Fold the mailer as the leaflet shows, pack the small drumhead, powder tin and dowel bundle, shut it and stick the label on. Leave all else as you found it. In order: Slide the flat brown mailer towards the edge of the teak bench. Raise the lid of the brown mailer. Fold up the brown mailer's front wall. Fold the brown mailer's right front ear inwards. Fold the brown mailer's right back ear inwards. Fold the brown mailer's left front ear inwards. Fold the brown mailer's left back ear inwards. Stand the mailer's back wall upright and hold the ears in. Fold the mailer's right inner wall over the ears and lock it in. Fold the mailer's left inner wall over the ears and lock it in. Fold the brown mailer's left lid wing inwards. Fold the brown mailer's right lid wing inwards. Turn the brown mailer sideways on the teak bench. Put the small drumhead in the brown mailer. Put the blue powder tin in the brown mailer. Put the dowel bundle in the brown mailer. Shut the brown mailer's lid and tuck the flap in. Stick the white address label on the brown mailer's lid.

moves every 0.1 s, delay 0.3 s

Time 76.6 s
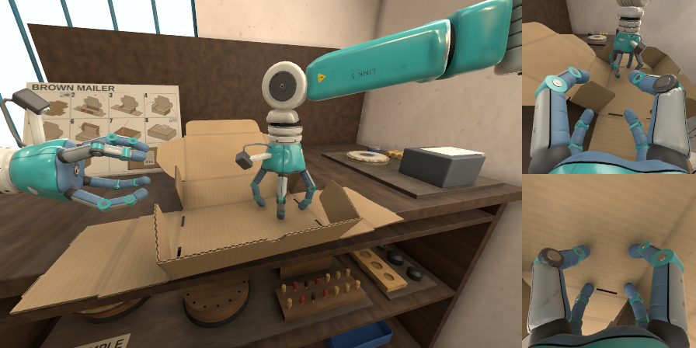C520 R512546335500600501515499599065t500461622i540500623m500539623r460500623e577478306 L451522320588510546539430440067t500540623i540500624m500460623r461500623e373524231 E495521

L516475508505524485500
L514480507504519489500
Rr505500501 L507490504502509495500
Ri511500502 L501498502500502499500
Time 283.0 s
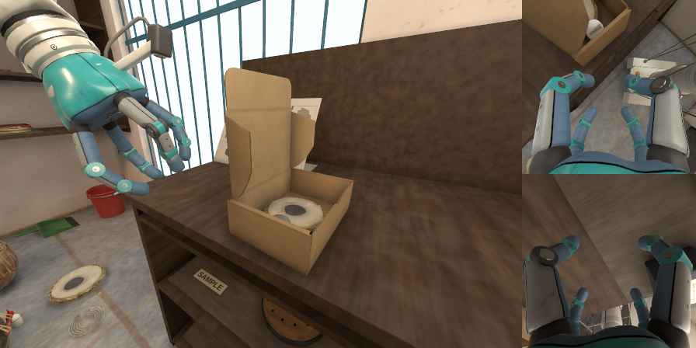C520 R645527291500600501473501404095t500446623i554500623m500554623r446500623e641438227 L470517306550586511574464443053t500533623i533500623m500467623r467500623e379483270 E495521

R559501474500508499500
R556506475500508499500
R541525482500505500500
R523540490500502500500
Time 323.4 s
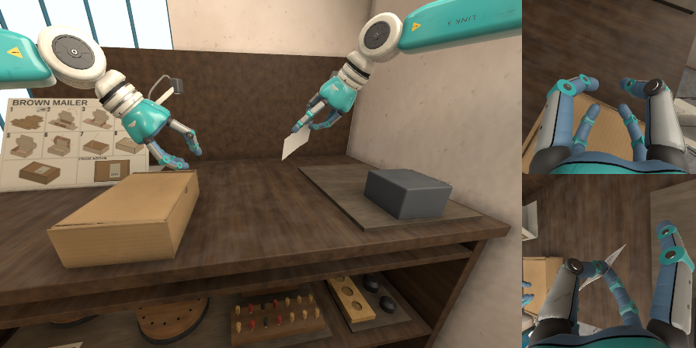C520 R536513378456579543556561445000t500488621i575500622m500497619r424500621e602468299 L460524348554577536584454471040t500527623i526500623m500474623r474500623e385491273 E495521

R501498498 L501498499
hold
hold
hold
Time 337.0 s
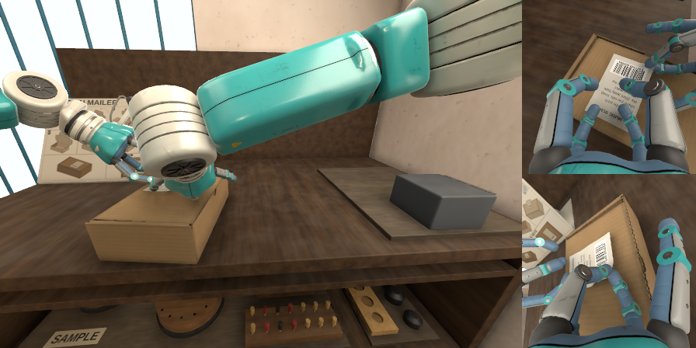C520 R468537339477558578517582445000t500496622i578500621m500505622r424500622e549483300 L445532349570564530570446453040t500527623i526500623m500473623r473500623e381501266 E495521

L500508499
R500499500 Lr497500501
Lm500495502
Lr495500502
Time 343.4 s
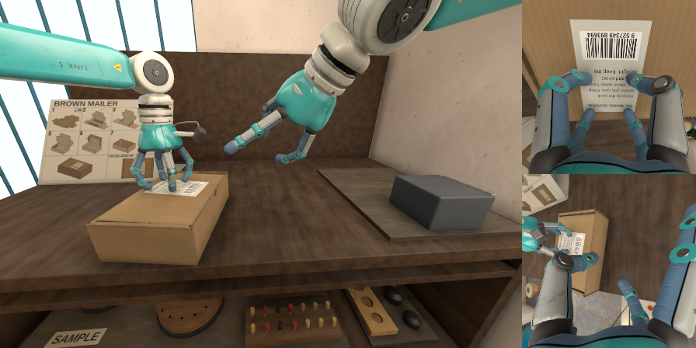C520 R507515333455574549551567445040t500474623i596500609m500527623r404500609e600458298 L447539348499600500565501424060t500537623i536500623m500463622r463500623e407482288 E495521

L516492497
L512502498
L504509499
L500512499
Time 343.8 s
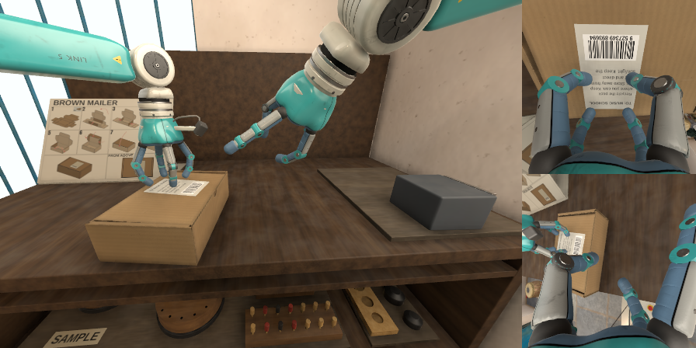C520 R507515333455575549551567445040t500474623i596500609m500527623r404500609e600457297 L449536347500600500565500424060t500537623i536500623m500464623r464500623e408480288 E495521

L500511499
Lm500499500
L500504499
L500496499
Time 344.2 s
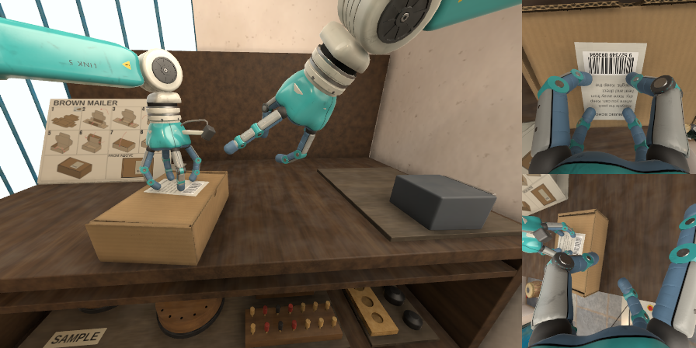C520 R507515333455575549551567445040t500474623i596500609m500527623r404500609e600457297 L452539347500600500565500424059t500537623i536500623m500464623r464500623e410482288 E495521

L503489498m500499501
L511487498
L517492497
L512502498
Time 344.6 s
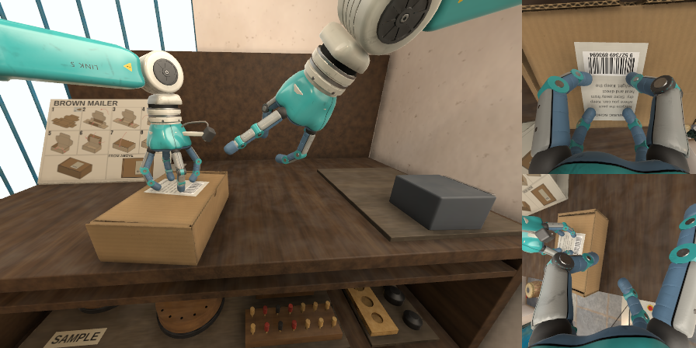C520 R507516333455575549551567445040t500474623i596500609m500527623r404500609e600457297 L452538347499600500565501424059t500537623i536500623m500464623r464500623e410481288 E495521

L504509499
L499512499
L500510499
L500507499
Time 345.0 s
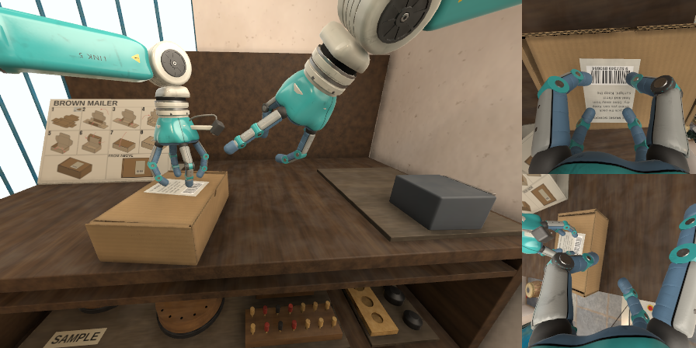C520 R507515333455575549551567445040t500474623i596500609m500527623r404500609e600457297 L457537346500600500565500424060t500537623i536500623m500463623r464500623e413481289 E495521

L500507499
hold
hold
L500499499m500500501r500500501
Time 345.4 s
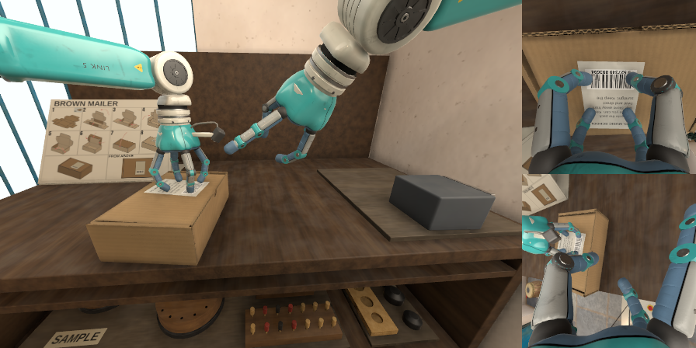C520 R507515333455574549551567445040t500474623i596500609m500527623r404500609e600458298 L457539347499600501565501424060t500537623i536500623m500463623r464500623e413482290 E495521

L500492499
L503492499500500502500
L506495498501500505500
L505502498
L501506499500500501500
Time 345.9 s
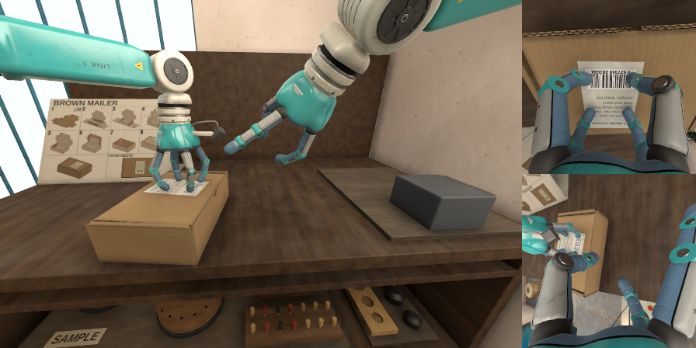C520 R507516333455575549551567445040t500474623i596500609m500527623r404500609e600457297 L457537346499600500565501424060t500537623i536500623m500463623r463500623e414480289 E495521

L499509499
L500508499
L500508499
hold
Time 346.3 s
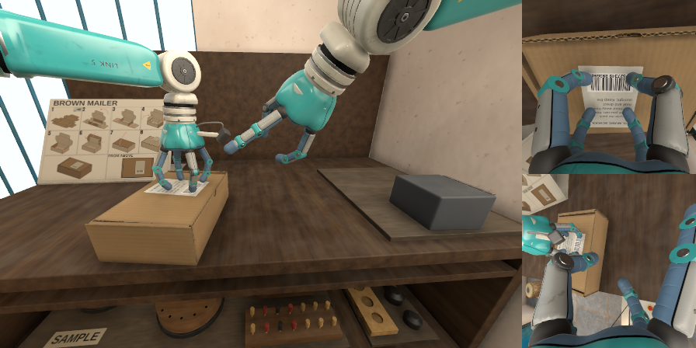C520 R507515333455575549551567445040t500474623i596500609m500527623r404500609e600457297 L458539346495600501565504424060t500537623i536500623m500463624r463500624e416481290 E495521

Li501500501
hold
Lm500500499r500500499
hold
L500506499t500496500i497500501m500505500r505500500
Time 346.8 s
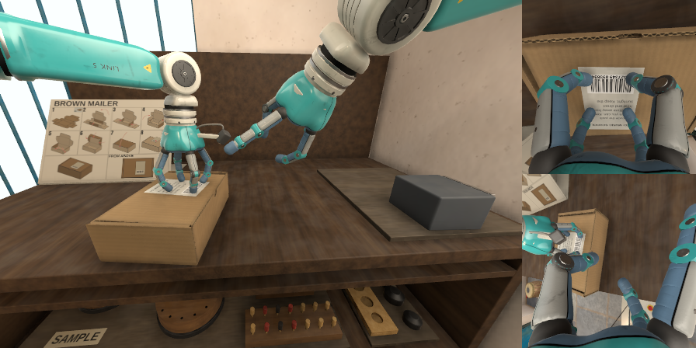C520 R507515333455575549551567445040t500474623i596500609m500527623r404500609e600458298 L459539347496600501565503424059t500536623i535500622m500464623r463500623e416481290 E495521

L499499498t500494500i496500501
L498492498t500495499i493500499m500507499r507500499
L495491499t500490497i485500496m500514496r514500496
L492493500t500488496i482500494m500517494r517500494
L489497500500500500500m500514496r514500496
L489499500t500504502i506500503m500494503r494500503
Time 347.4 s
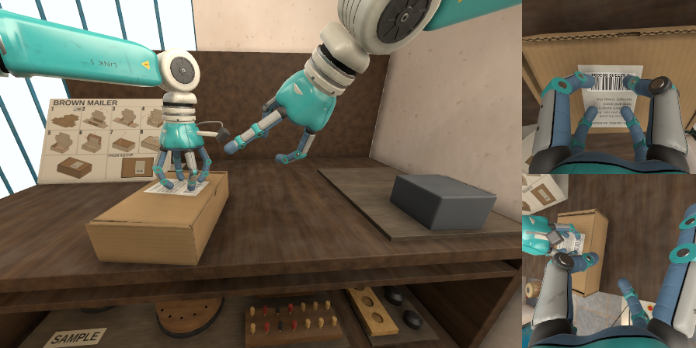C520 R507515333455575549551567445040t500474623i596500609m500527623r404500609e600457297 L458537346495600500564503424044t500529622i528500622m500472622r472500622e415480290 E495521

L494503500t500503502i503500503m500497503r498500503
L498506499t500504503i508500504m500492504r492500504
L500508499
L500508499
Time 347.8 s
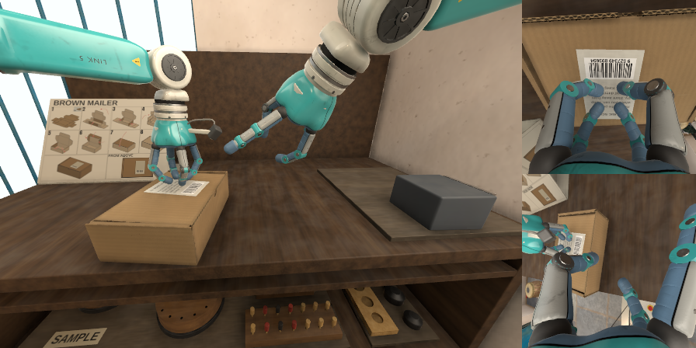C520 R507515333455575549551567445040t500474623i596500609m500527623r404500609e600457297 L454537347495600500564503424034t500525621i522500621m500478621r478500621e413480289 E495521

Lt500501501i503500501
L500507500i504500502m500497501
Lr498500501
Lt500502502i505500502r497500501
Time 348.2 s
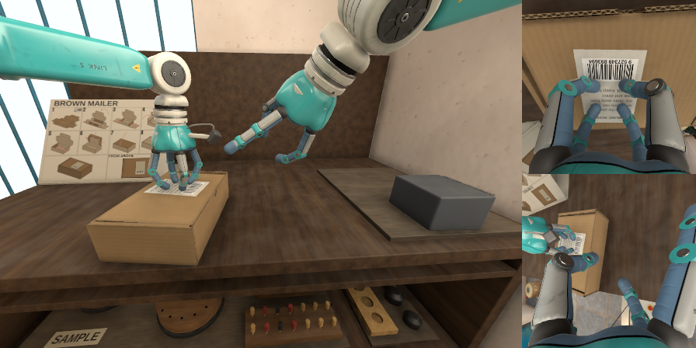C520 R507515333455574549551567445040t500474623i596500609m500527623r404500609e600457298 L454539347495600501564503424036t500525622i524500622m500475623r475500623e412481290 E495521

Li506500502m500496501
Lr497500501
R503498500t500496500m500504500 L500504500t500507502i511500502m500492501r493500501
R519492500t500487500m500513500 L500488500t500518501i521500501m500482500r483500500
R537485499t500480500m500520500 L497470498500498499500t500530500i532500500m500472499r472500499
R547481497t500475500m500525500e542485472 L482464488502491495500t500528498i530500498m500474499r474500499
R544481496t500474500m500527500e537486471 L466471477503485490500t500523499i524500499m500476500r476500500
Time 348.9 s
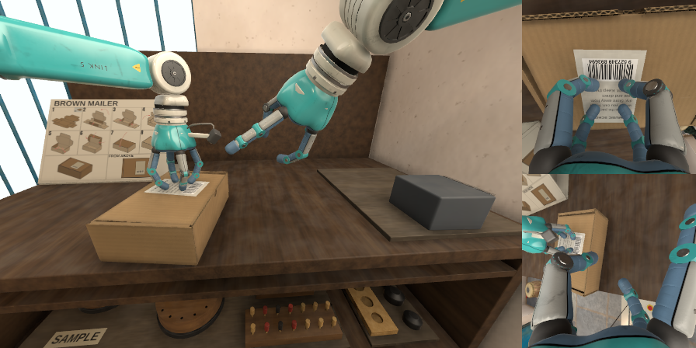C520 R508515333455575549551567445044t500471623i596500609m500529623r404500609e601457297 L454539347496600500564503424043t500527623i528500623m500471623r471500623e413481289 E495521

R525488497t500474500m500528499e523492481 L455478473504481488500t500521500i521500500m500477500r477500500
Re507498494 L456479473504480487500t500514500
L458479472503480487500i506500500
R500499500 L457479472503481487500
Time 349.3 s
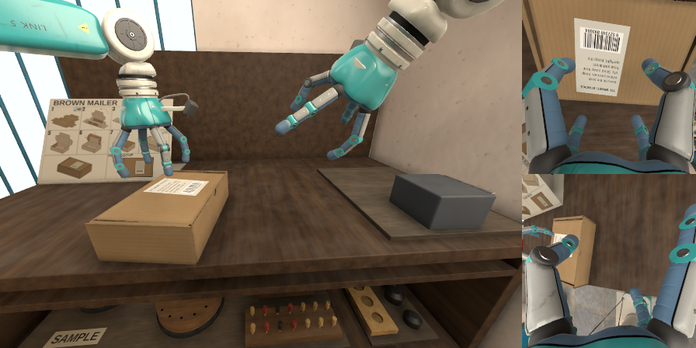C520 R527508333455574549551567446104t500440624i596500609m500558624r404500609e616452287 L444526341505600503575498434109t500562623i563500623m500439624r440500624e400476285 E495521

L457479472503481488500
L457479472503481488500
L457479473503481487500
L460481474503482488500
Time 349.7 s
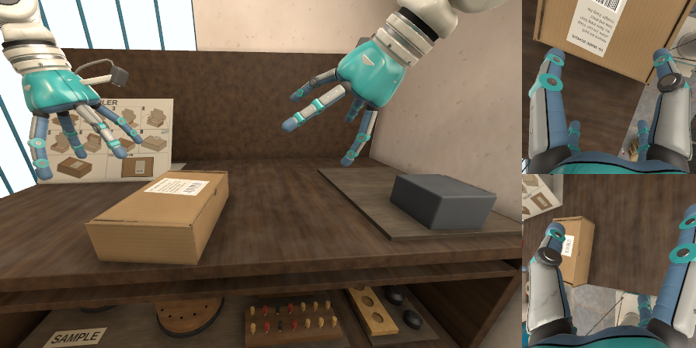C520 R527508332455574549551567445126t500427623i596500609m500573623r404500609e618451285 L424516328523596515591484462126t500573623i573500623m500427623r427500623e370473261 E495521

L476488483502489493500
L492495494
hold
L500499501500500500500
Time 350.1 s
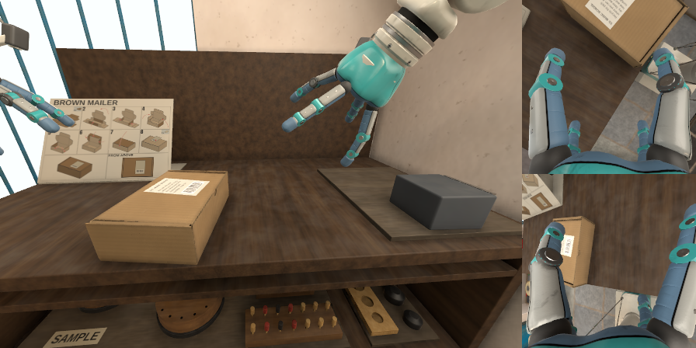C520 R527508332455574549551567446126t500427623i596500609m500573623r404500609e618451286 L409509318533591526594471483126t500573623i572500623m500427623r427500623e359467240 E495521

hold
hold
hold
hold
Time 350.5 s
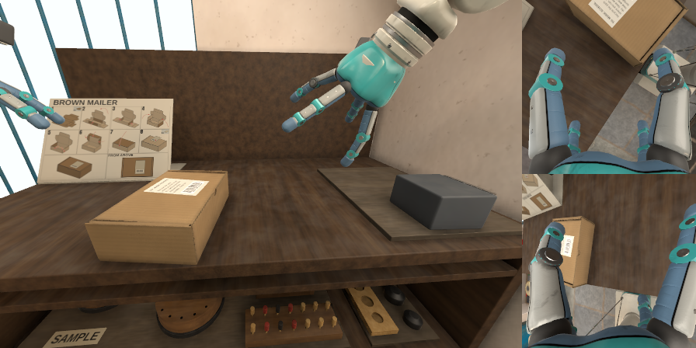C520 R527508332455575549551567445126t500427623i596500609m500573623r404500609e618451285 L409509318533591526594470483126t500573623i572500623m500427623r427500623e359467239 E495521

hold
hold
hold
hold
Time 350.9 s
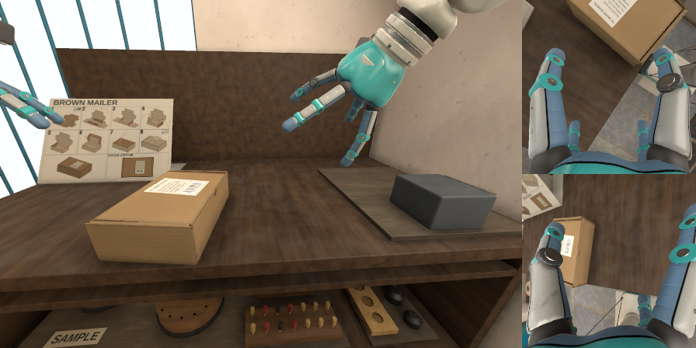C520 R527508332455575549551567445126t500427623i596500609m500573623r404500609e618451285 L409509318533591526594470483126t500573623i572500623m500427623r427500623e359467239 E495521

hold
hold
hold
hold
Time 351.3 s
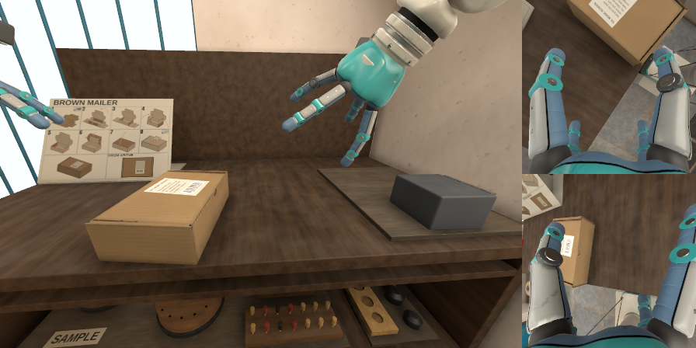C520 R527508332455575549551567445126t500427623i596500609m500573623r404500609e618451285 L409509318533591526594470483126t500573623i572500623m500427623r427500623e359467239 E495521

hold
hold
hold
hold
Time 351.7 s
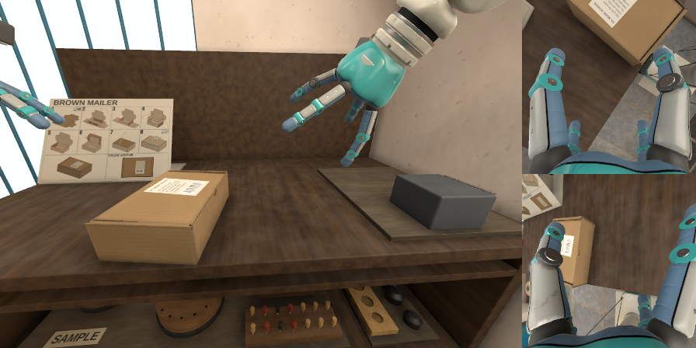C520 R527508332455575549551567445126t500427623i596500609m500573623r404500609e618451285 L409509318533591526594470483126t500573623i572500623m500427623r427500623e359467239 E495521

done
